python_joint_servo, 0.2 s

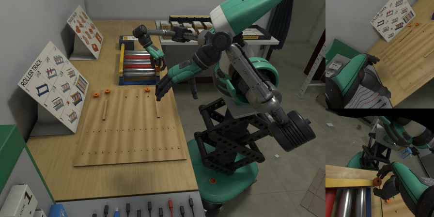R joints 90 55 -63 100 122 -113 -97, 426 -217 106, 0 2 -100, -88 48 0, 36, tips 15 21 124, 24 72 125, 6 72 125, -10 40 66, -21 39 59. L joints 132 88 -71 118 99 -96 23, 419 344 302, 0 1 -100, -99 17 0, 96, tips 15 12 123, 21 -106 124, 4 -106 125, -13 -107 122, -28 -104 102. Torso joints 148. Base. Camera 550 924 710, -11 -78 -62, -99 11 4
right.servo_j([1.562, 0.966, -1.105, 1.742, 2.135, -1.977, -1.694])
right.gripper.move(0.036)
right.move_thumb(0.015, 0.021, 0.124)
right.move_index(0.024, 0.072, 0.125)
right.move_middle(0.006, 0.072, 0.125)
right.move_ring(-0.010, 0.040, 0.066)
right.move_little(-0.021, 0.039, 0.059)
left.servo_j([2.296, 1.535, -1.235, 2.056, 1.727, -1.674, 0.400])
left.gripper.move(0.096)
left.move_thumb(0.015, 0.012, 0.123)
left.move_index(0.021, -0.106, 0.124)
left.move_middle(0.004, -0.106, 0.125)
left.move_ring(-0.013, -0.107, 0.122)
left.move_little(-0.028, -0.104, 0.102)
torso.move(0.148)
base.move(0.000, 0.000, 0.000)

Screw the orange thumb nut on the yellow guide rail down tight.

right.servo_j([1.862, 0.914, -1.475, 1.714, 2.193, -2.008, -2.011])
right.move_ring(-0.010, 0.040, 0.065)
right.move_little(-0.022, 0.039, 0.060)
left.servo_j([2.298, 1.533, -1.232, 2.052, 1.729, -1.677, 0.399])
torso.move(0.147)
